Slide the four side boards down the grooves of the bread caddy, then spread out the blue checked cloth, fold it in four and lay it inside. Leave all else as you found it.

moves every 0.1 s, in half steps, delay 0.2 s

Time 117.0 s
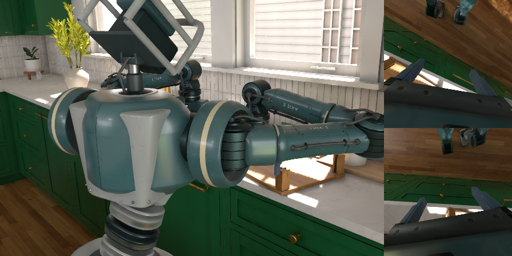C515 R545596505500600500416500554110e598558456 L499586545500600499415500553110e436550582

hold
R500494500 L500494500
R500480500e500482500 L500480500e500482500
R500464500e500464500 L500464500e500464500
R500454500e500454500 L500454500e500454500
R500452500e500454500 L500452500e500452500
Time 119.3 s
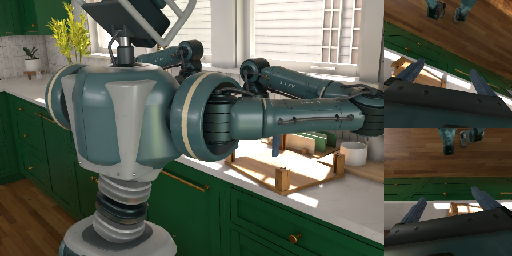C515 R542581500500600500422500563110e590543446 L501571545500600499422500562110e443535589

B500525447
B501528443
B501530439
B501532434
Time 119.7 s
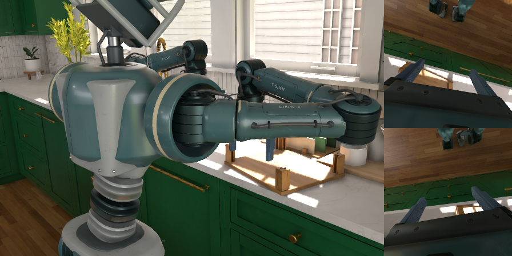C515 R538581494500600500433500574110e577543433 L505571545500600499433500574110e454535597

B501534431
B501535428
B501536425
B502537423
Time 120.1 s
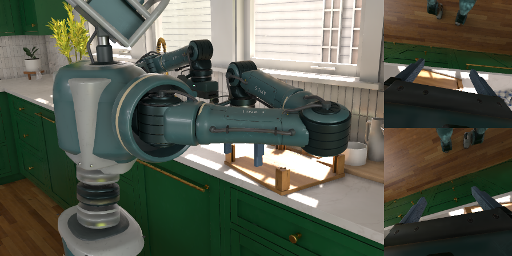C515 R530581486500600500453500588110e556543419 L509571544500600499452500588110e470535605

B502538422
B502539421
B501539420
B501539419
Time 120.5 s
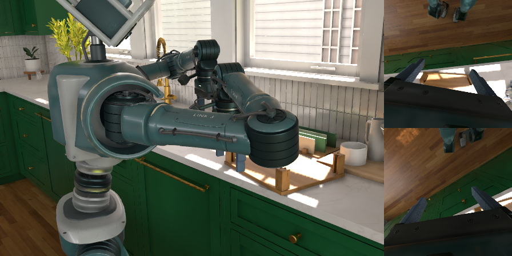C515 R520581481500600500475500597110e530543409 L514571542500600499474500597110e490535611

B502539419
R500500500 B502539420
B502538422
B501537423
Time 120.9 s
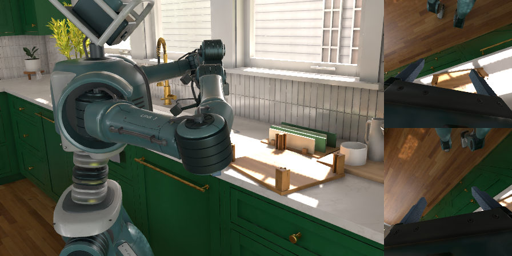C515 R510581478500600500497500600110e501543406 L517571539500600500496500600110e512535611

B501537425
B501536428
B501534431
B501532434
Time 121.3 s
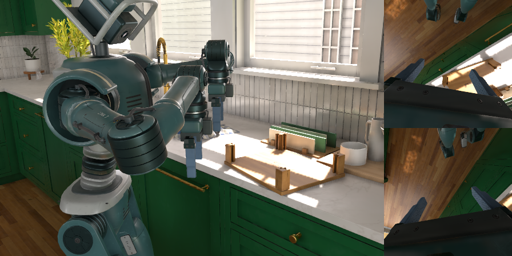C515 R499581477500600500519500598110e474543410 L520571535499600500519500598110e531535607

B501530438
B501528442
B501526447
B500523452
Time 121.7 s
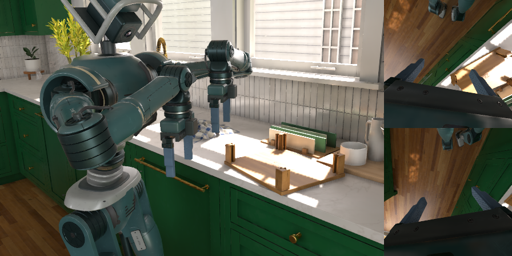C515 R489581479500600500540500592110e452543417 L522571531499600500539500592110e546535599

B500521457
B500518462
B500516467
B500513473
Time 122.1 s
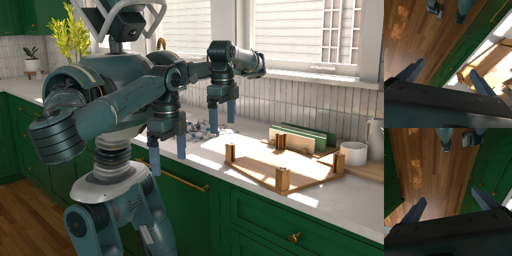C515 R484581481500600500550500587110e438543425 L523571528499600500549500587110e556535593

B500510480
B500507486
B500504492
hold
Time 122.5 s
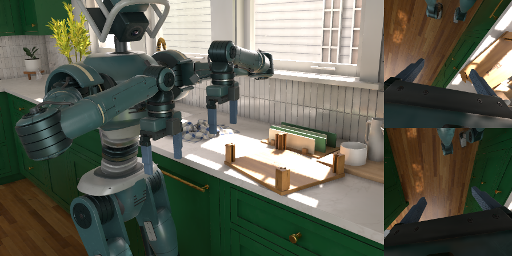C515 R481581482500600500556500583110e432543429 L523571527499600500555500583110e561535589

hold
L528510534500472500460e505484554
L557520570501446502460e508486605
L569524589501436504460
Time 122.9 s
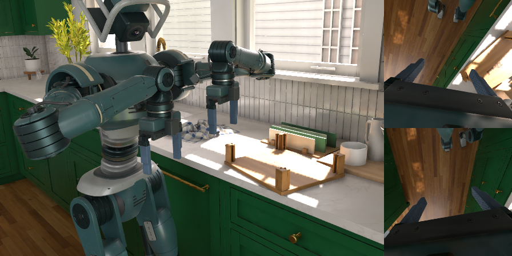C515 R481582482500600500556500583110e431543429 L525572529499600500548500587109e561534593

L566526588501434504460
L565526584501434502460
L564524582501436502460
L563524583501436504460
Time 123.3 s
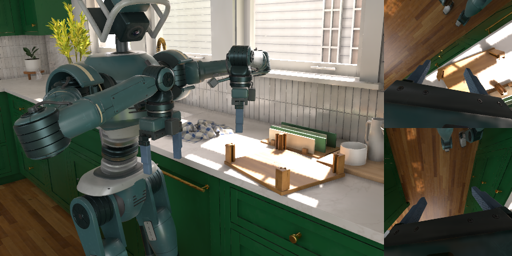C515 R481581482500600500556500583110e431543429 L542578550497600499495501600068e560537619

L564524582500436507466
L564524582497436507500
L564524582497436507500
L564524582496436508500
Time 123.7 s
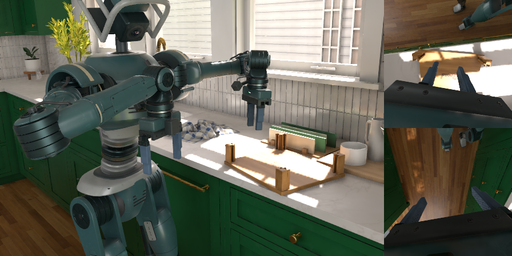C515 R481581482500600500556500583110e431543429 L555583568493600495448501585032e551541642

L566524581494436506500
L565524579492436506500
L565524579489436505500
L565524579488438503500
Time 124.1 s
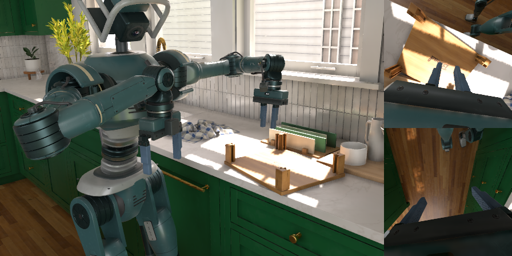C515 R481581482500600500556500583110e431543429 L570588585492598485414501551029e539542657

L567524578488438503500
L568524580485436503500
L569524579484436501500
L569524579483436497500
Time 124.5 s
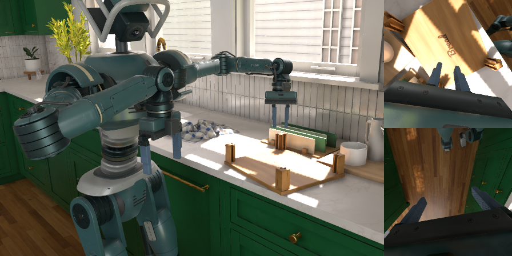C515 R481581482500600500556500583110e431543429 L585594603499596471400500505029e529541666

L571524578483436492500
L573522581482436491500
L569522579482438491500e480502513
L559518567486448493500e488504508
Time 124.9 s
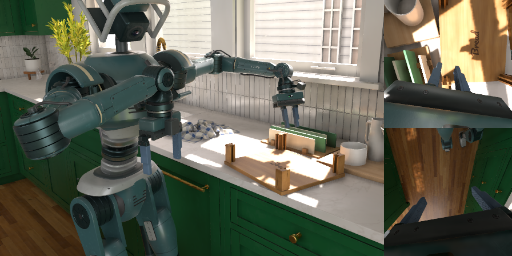C515 R481581482500600500556500583110e431543429 L599598618517591463407502462029e523540670

L545512549489462495500e495504503
L527508530492476496500
L516506516496486498500
hold
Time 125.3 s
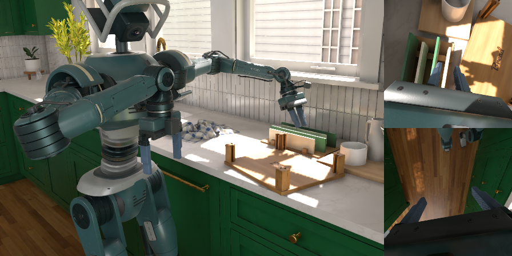C515 R481581482500600500556500583110e431543430 L609601630532587462424500435029e521541670

L504500502500498500500
hold
L500500500
hold
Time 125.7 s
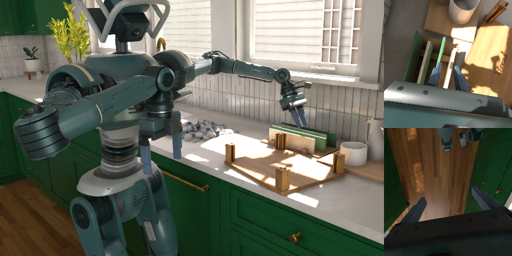C515 R481581482500600500556500583110e431543429 L610601630533587463425500434029e521541670

hold
L490522492500504500496
L483544485500508500500
L487550487
L494546494
L499544498
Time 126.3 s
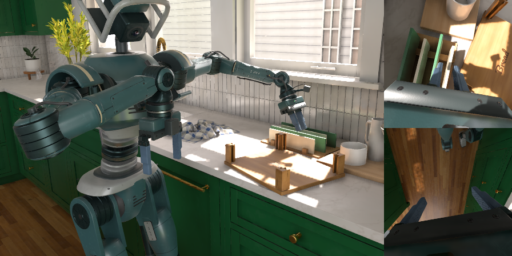C515 R481581482500600500556500583110e431543430 L608607628532587462423500436025e522541670

L498542501500500500474
L498526501
L500508500
hold
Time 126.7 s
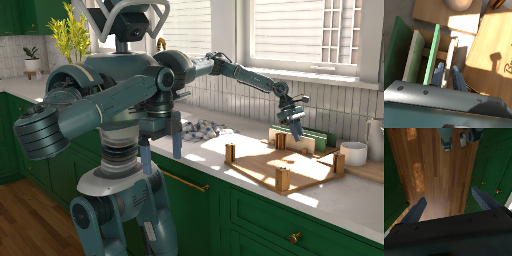C515 R481581482500600500556500583110e431543430 L608617628532587461423500436008e524541669

L500496500
L500478500
L500456500
L500434500
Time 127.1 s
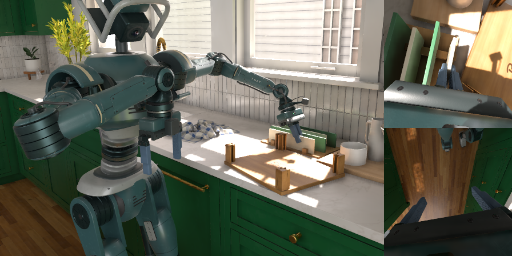C515 R481581482500600500556500583110e431543429 L608616628531587462423500436007e523541669

L502418499
L501414494
L501420487500496500500
L503446457501478497500
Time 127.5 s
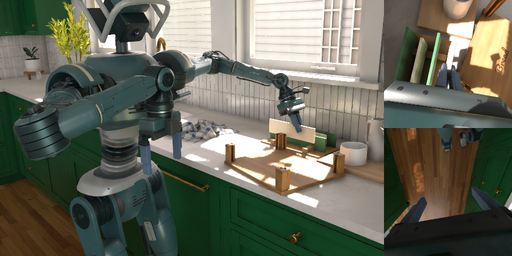C515 R481581482500600500556500583110e431543430 L608601628532587461423500436007e520540671

L502474424501458497500
L503492404499448498500
L502498398499444498500
L501502396499442498500
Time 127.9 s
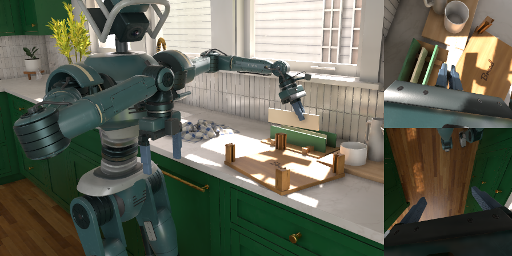C515 R481581482500600500556500583110e431543430 L608591614541587471442501419007e523539670

L499502397499442498500
L498502400499444498500e584520432
L498504403499446498500e584514417
L498504403499446498500
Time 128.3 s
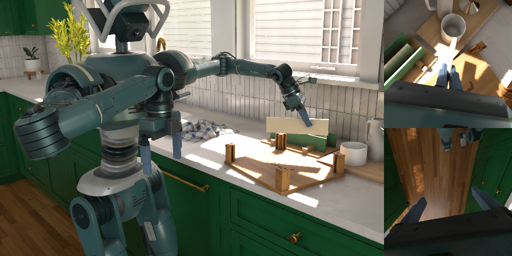C515 R481581482500600500556500583110e431543430 L607592594549587488475501403007e538544658

L496508404497446499500
L494508405497448499500
L494508408500450500500
L495506424500458500500
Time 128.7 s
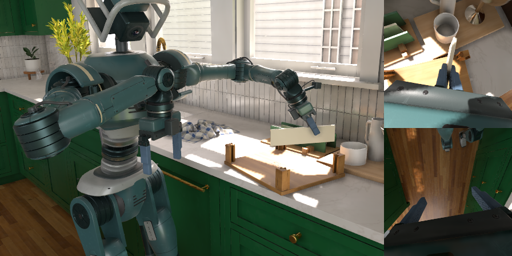C515 R481581482499600500556500583110e431543429 L607594570549587510520500402007e554548635

L494504441499468498500
L496502462499480498500
L496502476500488500500
L498502487500494500500
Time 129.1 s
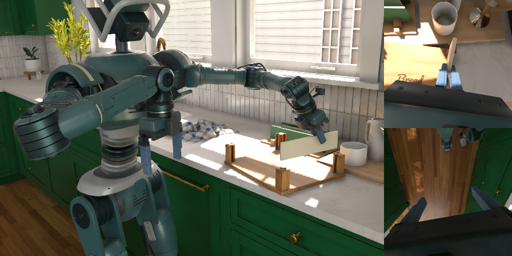C515 R481581482500600500556500583110e431543429 L606595557545586522544500410007e560550617

L500500493498496501500
L501500497
hold
hold
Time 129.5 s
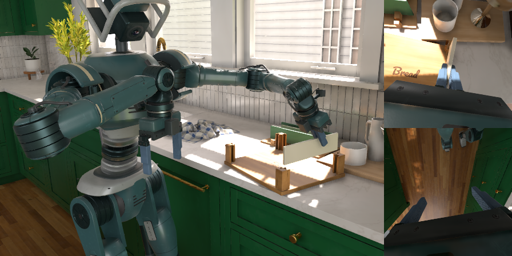C515 R481581482500600500556500583110e431543429 L605595555544587524547500412007e561550614

hold
L501504502499500503500
L503510501496498505500
L504512499494498506500
L504510499494498506500e499498503
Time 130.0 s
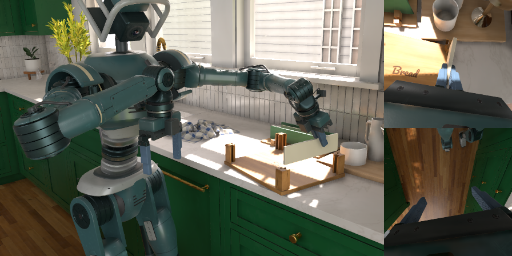C515 R481581482500600500556500583110e431543429 L606596555542588523548500412007e561551614

L503510501496500505500e502496499
L500510500498500504500
L500512500498500504500
L500510500
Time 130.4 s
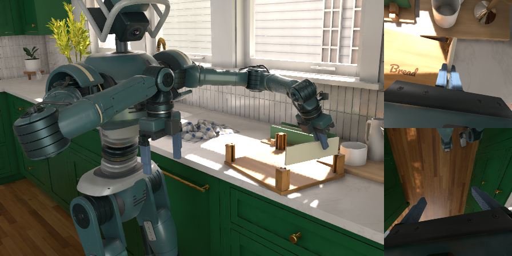C515 R481581482499600500556500583110e431543429 L606598555539590520548499412007e561551614

L500512500499500503500
L503510501
L504510502500500500500
L504510502501500497500
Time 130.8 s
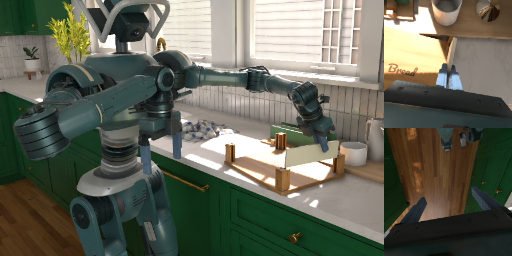C515 R481581482500600500556500583110e431543429 L607601555537591520548499413007e561552614

L501510502504500495500
L500510500504500492500
L499512498504500492500
L499510498504500492500
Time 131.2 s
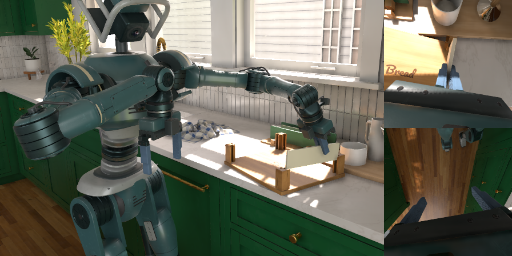C515 R481581482500600500556500583110e431543430 L607603555540589521549499413008e561552614

L499510498
L497508499502500496500
hold
hold
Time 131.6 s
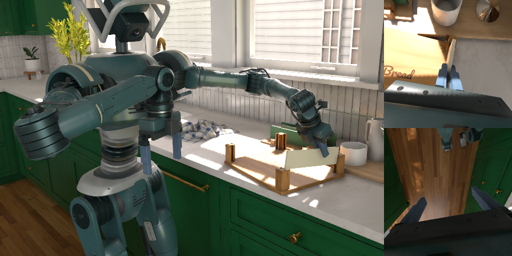C515 R481581482500600500556500583110e431543430 L607605555542588522549499413008e561553614

hold
L503496501
L504492502502502496500
L503488505
L503488505
L505488504501500497500
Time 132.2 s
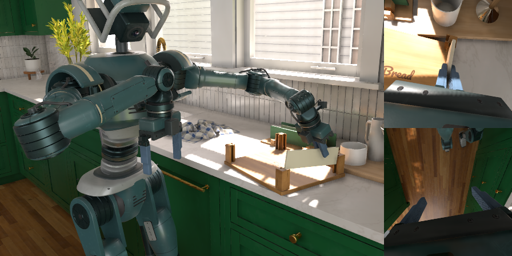C515 R481581482500600500556500583110e431543429 L607604555544587523548499412007e561553614

L505488504504500495500
L501494502504500492500
L499502498504500492500
L497508499504500492500
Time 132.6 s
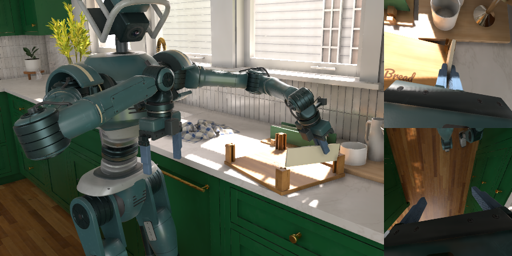C515 R481581482500600500556500583110e431543429 L608602556546585524548499412007e561552614

L497510499503500493500
L497510499502500496500
L497508499
hold
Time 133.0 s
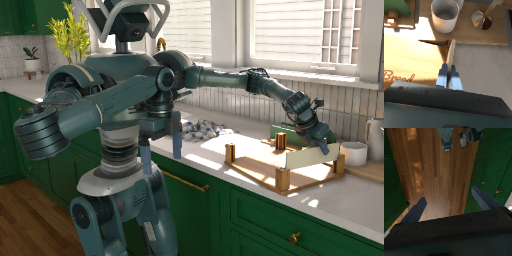C515 R481581482500600500556500583110e431543429 L608604556551582527548499412007e561553614

hold
L500502500
L500514500502500499500
L500528500
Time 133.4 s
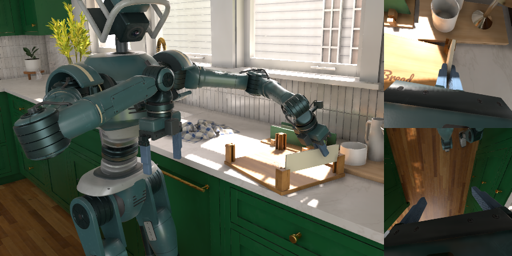C515 R481581482500600500556500583110e431543430 L607604556551582527548499412007e561553613

L499534498
L499532498
L500530500501500497500
L498530501
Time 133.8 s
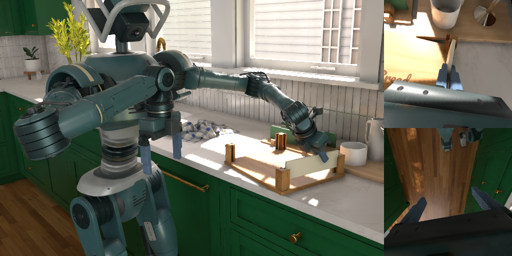C515 R481581482500600500556500583110e431543430 L607612556552581528548500412007e560556612

L500524500
L500518500500502500517
L499510498
hold
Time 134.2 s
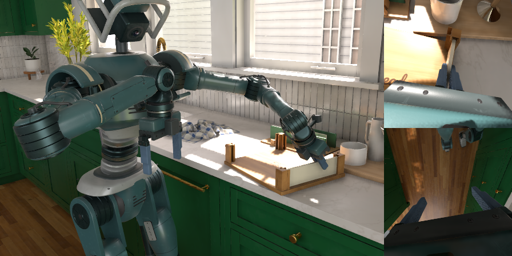C515 R481581482500600500556500583110e431543430 L607616556553580528547499412012e560559612

L500500500
L500494500
L500464500
L501434502500498500506
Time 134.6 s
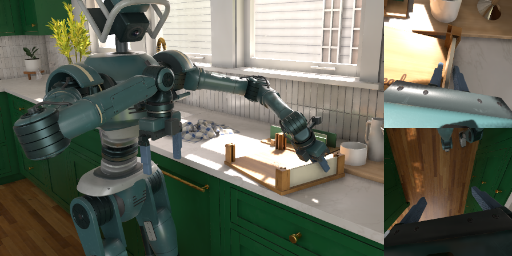C515 R481581482500600500556500583110e431543430 L607616556553580527547499412024e560559612

L500426507498500501500
L504434517499506503500
L511458545501522504500
L518482574500540507500
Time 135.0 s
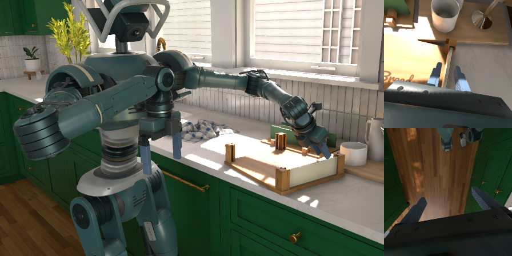C515 R481581482500600500556500583110e431543429 L608602557553581526545499411030e560553616

L522496591499550510500e460472620
L521502597499552510500
L521504597499552510500
L519504598501552509500
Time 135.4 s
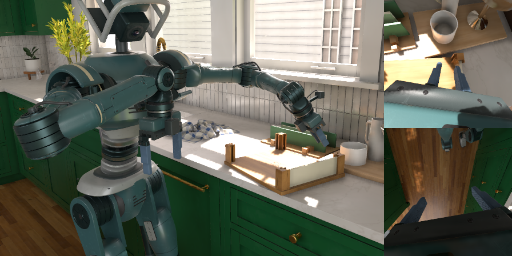C515 R481581482500600500556500583110e431543430 L612600578553585505508500400030e552548640

L519502598500554507500
L519502598501554504500
L518502599501552502500
L517504597501552502500
